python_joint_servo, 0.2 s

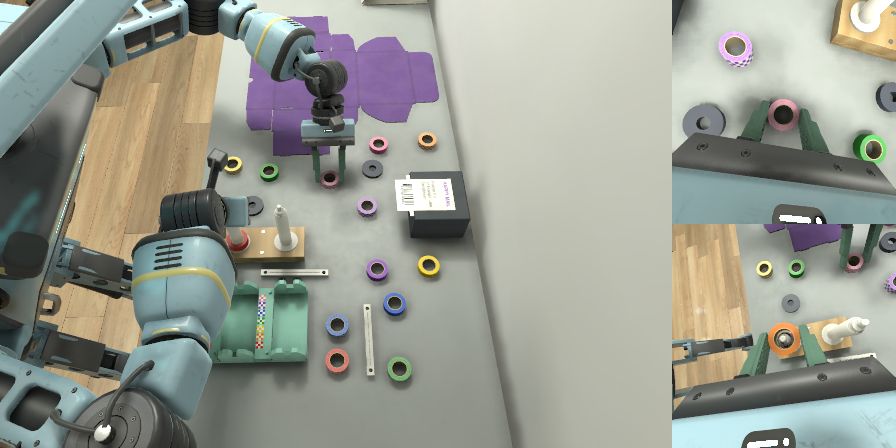R joints 136 26 -102 124 -86 43 7, 375 50 147, -1 58 -81, 100 1 0, 41. L joints 110 51 -93 88 -65 59 -64, 560 216 20, 1 -57 -82, -100 0 -1, 41. Torso joints 350. Base. Camera 574 -431 882, 0 52 -85, 100 -1 -1
right.servo_j([2.371, 0.462, -1.781, 2.169, -1.502, 0.748, 0.130])
right.gripper.move(0.041)
left.servo_j([1.921, 0.895, -1.620, 1.530, -1.135, 1.036, -1.124])
left.gripper.move(0.041)
torso.move(0.350)
base.move(0.000, 0.000, 0.000)

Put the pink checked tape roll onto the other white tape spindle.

right.servo_j([2.324, 0.450, -1.845, 2.168, -1.606, 0.700, 0.161])
right.gripper.move(0.037)
left.servo_j([1.921, 0.895, -1.621, 1.531, -1.137, 1.037, -1.122])
left.gripper.move(0.037)
